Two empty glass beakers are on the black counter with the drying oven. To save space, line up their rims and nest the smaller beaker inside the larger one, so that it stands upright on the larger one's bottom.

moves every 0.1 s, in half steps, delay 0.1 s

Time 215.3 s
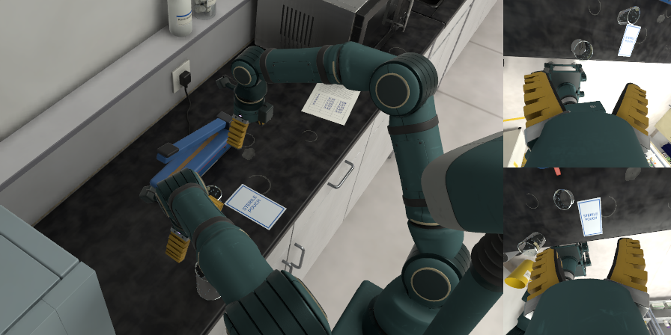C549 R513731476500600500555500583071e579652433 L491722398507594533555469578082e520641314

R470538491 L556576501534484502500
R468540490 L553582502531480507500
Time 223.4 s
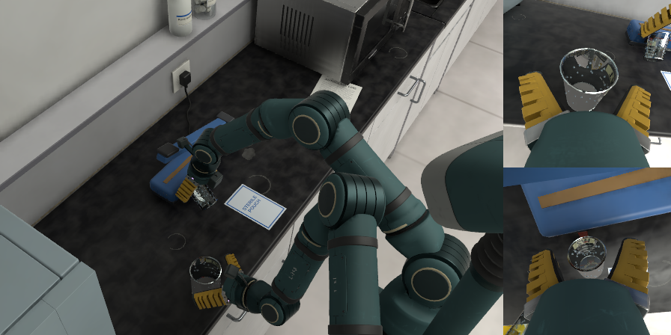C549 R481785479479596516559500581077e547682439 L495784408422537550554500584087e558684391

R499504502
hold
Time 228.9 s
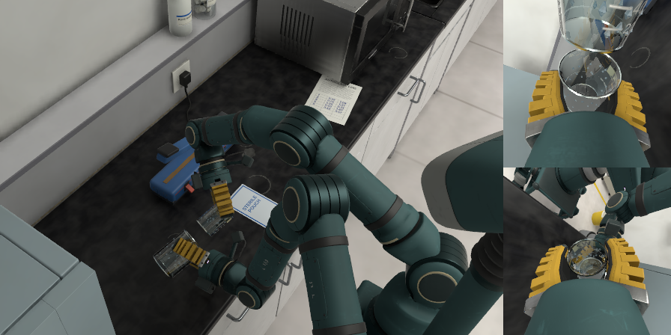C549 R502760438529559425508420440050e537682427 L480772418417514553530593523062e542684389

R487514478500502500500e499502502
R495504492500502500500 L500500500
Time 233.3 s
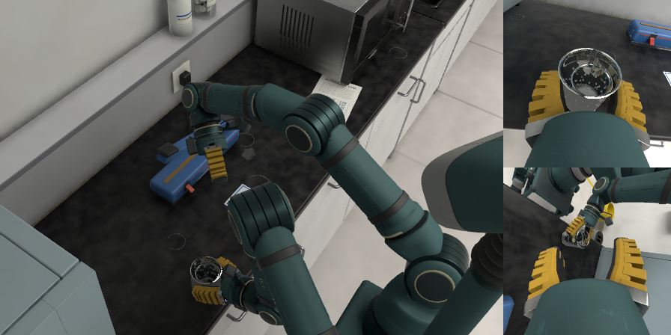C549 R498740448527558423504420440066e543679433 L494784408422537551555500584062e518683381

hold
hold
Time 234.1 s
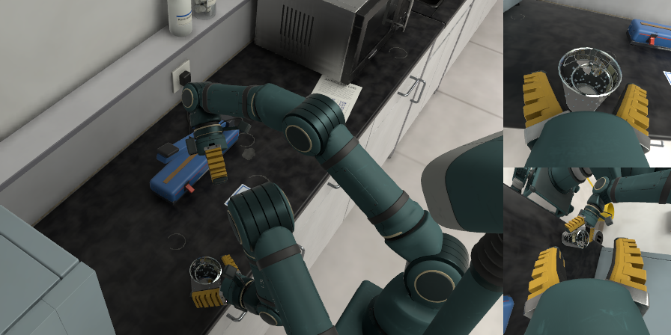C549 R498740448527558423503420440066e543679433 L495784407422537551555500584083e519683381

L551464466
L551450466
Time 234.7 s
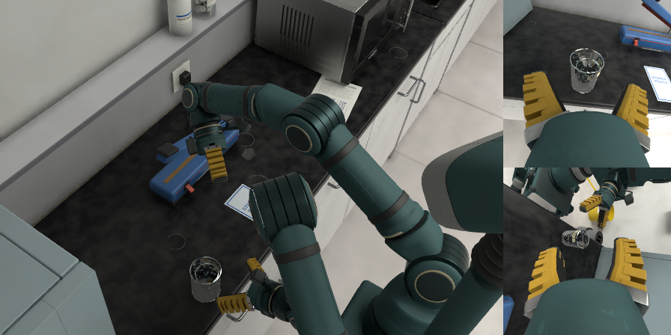C549 R498740448527558423504420440066e543680433 L510770398422537551555500584083e527670376

hold
L500500500
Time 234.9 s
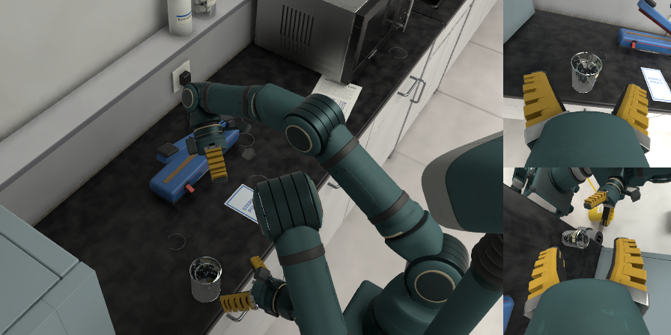C549 R498740448527558423504420440066e543679433 L511767397422537551555500584083e528667374

hold
hold
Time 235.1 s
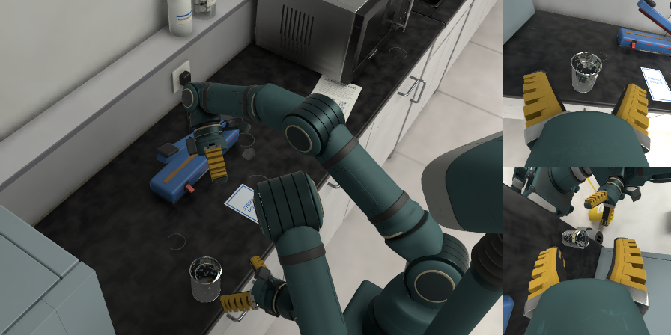C549 R498740448527558423504420440066e543679433 L511767397422537551555500584083e528667374

hold
hold
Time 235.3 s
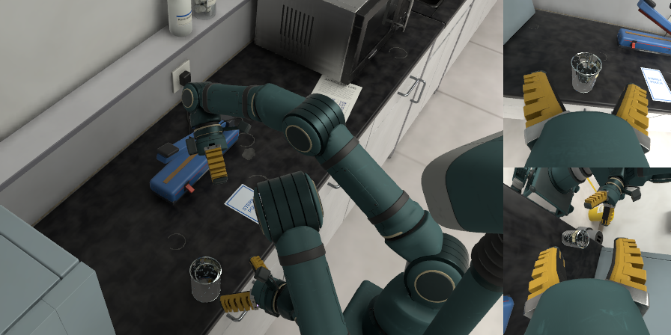C549 R498740448527558423504420440066e543679433 L511767397422537551555500584083e528667374

hold
hold
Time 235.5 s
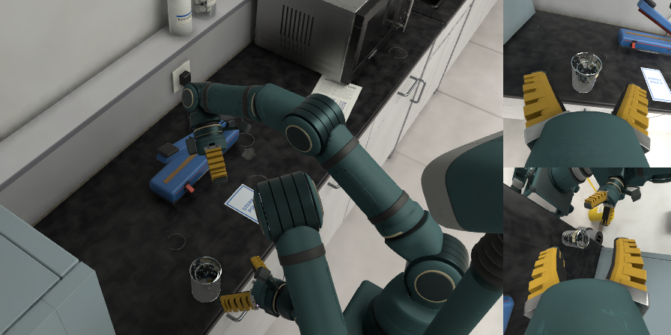C549 R498740448527558423504420440066e543679433 L511767397422537551555500584083e528667374

hold
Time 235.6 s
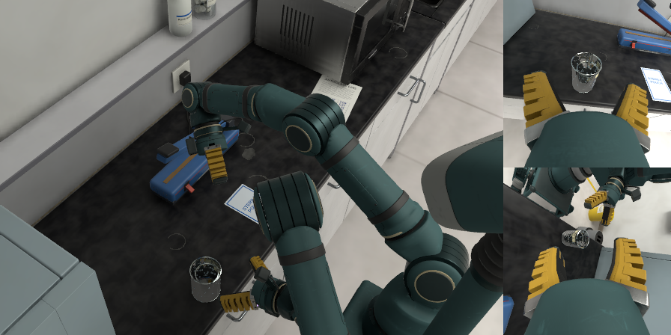C549 R498740448527558423504420440066e543679433 L511767397422537551555500584083e528667374

hold
hold
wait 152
done
